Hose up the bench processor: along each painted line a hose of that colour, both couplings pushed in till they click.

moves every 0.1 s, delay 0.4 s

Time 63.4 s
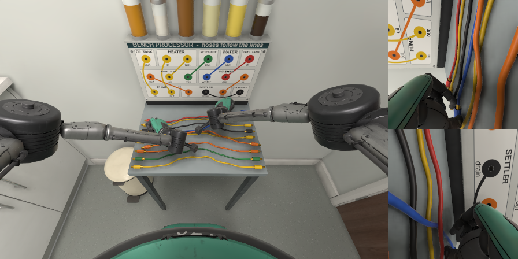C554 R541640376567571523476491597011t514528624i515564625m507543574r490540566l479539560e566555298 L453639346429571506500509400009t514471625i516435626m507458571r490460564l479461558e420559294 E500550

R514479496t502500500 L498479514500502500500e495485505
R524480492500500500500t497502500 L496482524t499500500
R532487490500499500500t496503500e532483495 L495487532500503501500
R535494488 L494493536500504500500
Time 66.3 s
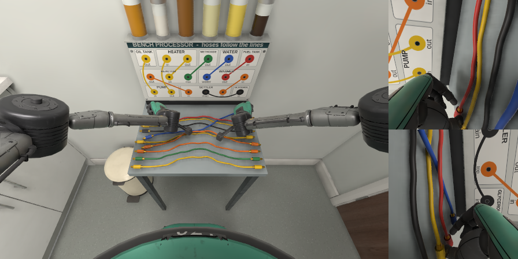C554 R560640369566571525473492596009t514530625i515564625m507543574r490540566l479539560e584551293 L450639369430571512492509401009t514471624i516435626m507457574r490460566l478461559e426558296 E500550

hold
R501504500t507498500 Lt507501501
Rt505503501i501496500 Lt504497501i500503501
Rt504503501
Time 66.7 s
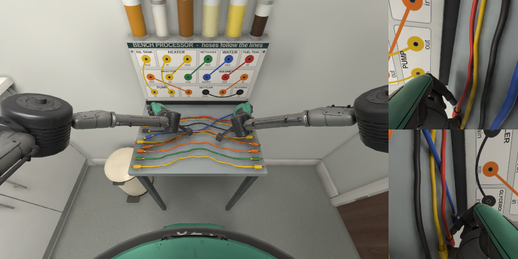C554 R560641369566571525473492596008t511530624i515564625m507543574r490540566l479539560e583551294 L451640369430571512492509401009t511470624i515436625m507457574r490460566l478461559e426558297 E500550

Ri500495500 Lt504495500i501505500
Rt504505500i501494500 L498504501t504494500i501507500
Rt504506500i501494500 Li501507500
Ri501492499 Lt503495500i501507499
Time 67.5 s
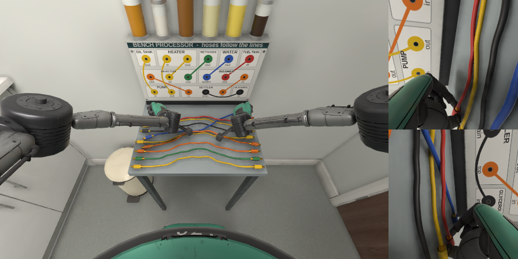C554 R560641369566571525473491596003t511534624i515561627m506543574r490540566l479539560e583551294 L450640369430571513492509401002t512466625i515441627m507457574r490460566l478461559e426558297 E500550

Rt506525490i505473488 Li504526488m500500497r500500497
Rm500500497r500500497l501501497 Lm500500497l500500498
Ri505473488m500500497r500500497l501500497 Lm500500497r500500497l500500498
Rm500500497 Lm500500497r500500497l500500498
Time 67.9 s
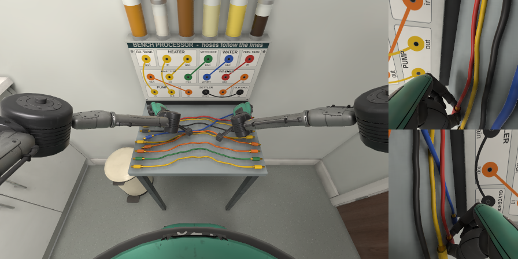C554 R560641369566571526473491596001t512535624i515559626m506543574r490540566l478539559e583551294 L450640370430570513492510401000t513464624i518442626m507456572r490460564l479460557e426558297 E500550

Rm500500497r500500497l500500498
Lm500500497r500499497l500499498
Rm500500497r500501497l500500498
R501504499 L499503499t505479492i505525489m500500497r500499498l500499498
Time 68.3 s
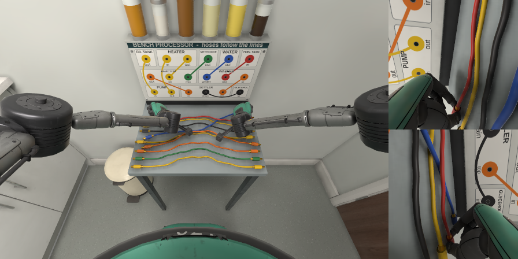C554 R560641369566571526473491596000t512537624i516559626m507543570r490540561l479539555e583551294 L450640369430570513492510401000t512464624i516442626m507456568r490460561l479460555e426558297 E500550

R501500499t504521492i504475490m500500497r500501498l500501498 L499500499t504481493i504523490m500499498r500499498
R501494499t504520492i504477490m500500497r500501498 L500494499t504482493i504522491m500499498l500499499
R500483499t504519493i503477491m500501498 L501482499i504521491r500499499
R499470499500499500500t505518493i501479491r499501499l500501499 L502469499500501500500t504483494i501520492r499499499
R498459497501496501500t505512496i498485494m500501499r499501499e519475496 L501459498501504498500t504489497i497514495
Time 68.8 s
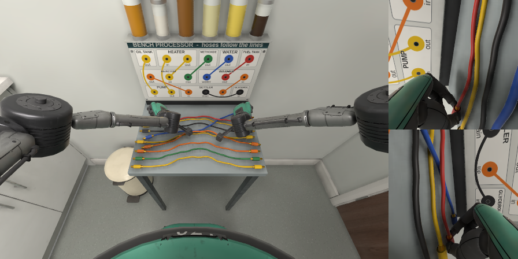C554 R560641369566571526472491596000t512537624i516559626m507544566r490541558l479539553e583551294 L450640369430571513492510401000t512464624i516442626m507456564r490459557l478459552e426558297 E500550

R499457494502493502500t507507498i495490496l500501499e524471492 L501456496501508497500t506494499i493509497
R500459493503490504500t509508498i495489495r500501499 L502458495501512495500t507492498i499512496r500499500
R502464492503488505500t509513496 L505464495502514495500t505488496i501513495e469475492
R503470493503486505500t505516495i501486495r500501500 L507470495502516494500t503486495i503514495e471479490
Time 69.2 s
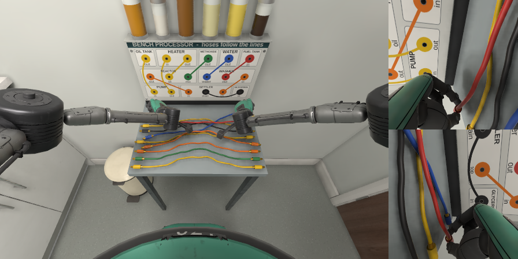C554 R559630368565571527470491595000t509538623i523556626m507545563r490542556l478541551e589544292 L451630368431571514489510401000t510464623i519442626m507455563r490458556l478458551e420552296 E500550

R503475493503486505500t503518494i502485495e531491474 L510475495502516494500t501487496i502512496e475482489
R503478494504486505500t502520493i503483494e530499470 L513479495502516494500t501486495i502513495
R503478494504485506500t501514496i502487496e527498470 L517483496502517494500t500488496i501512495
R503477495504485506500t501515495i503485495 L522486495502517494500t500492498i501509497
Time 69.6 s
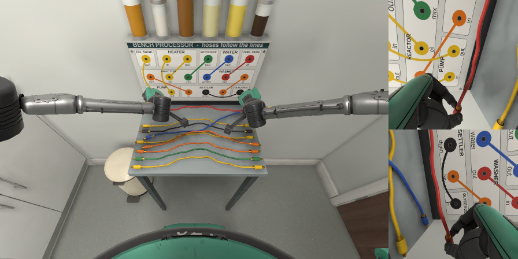C554 R559617366557573538459485590002t516534625i516558626m507545563r490543556l478542550e601535285 L453616367439575526475513404002t515466624i516443626m507455563r490457556l478458551e407542294 E500550

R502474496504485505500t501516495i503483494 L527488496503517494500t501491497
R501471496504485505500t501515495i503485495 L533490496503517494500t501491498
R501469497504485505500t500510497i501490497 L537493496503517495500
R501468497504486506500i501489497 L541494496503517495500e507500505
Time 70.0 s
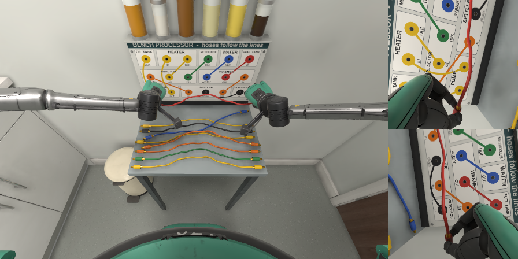C554 R559608364542574552443477579001t515535625i516559626m507545563r490543556l478542551e612533273 L459608366453578541454519413002t514466624i516442626m507455563r490457556l478458551e400538290 E500550

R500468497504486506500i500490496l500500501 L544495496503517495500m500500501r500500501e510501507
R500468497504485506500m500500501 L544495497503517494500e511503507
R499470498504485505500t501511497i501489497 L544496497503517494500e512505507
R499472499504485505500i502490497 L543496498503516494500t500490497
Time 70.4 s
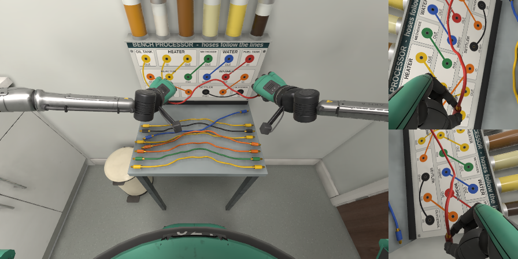C554 R559596363525573564430468564002t514535624i517559627m507545563r490543556l478542551e619531262 L473604365470579554437526427002t514466625i516442626m507455563r490457556l478458551e400538290 E500550

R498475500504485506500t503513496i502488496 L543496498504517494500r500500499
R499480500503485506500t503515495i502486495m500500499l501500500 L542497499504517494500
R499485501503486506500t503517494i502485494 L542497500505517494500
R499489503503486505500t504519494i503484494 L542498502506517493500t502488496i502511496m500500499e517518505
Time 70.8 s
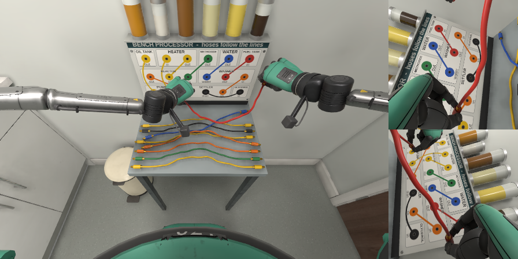C554 R558582362503570572420458544002t512535625i516558626m507545563r490543556l478542551e622530254 L494602364492578562423535447002t513466625i516443626m507455564r490457557l478458551e405539293 E500550

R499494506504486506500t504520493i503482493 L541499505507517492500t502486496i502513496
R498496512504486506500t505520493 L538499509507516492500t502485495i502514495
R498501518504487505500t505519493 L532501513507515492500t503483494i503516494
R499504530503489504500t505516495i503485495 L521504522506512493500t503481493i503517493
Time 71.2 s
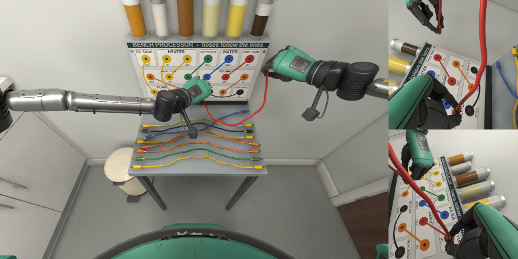C554 R557575363486566573417451528001t512535624i516557626m507545563r490543556l478542551e623535251 L510601364510574566416543465002t513466625i516443626m507455564r490457556l478458551e411545295 E500550

R499508538502492503500t505518494i503483494 L509508529504509495500
R499509536t505519493i503482493 L501509530502505497500t503482494
R499507527501499501500t505520493 L498508524501502498500
R500503514501500500500t504517494i502485494 L499503513
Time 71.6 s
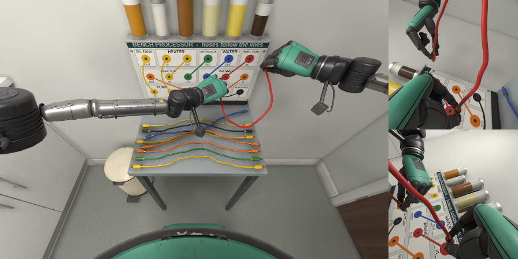C554 R556574368467561572417445509001t512535624i516557626m507545563r490543556l478542551e619540259 L525601367533566568416554489001t512466624i516443626m507455563r490457556l478458551e419560293 E500550

Rt504511497i502490497 Lt503485495i502514495
R501499500t504510497i501492497 L500498500t503486496i502512496
Rt504511497m500500501 Lt502491498i501507498
hold
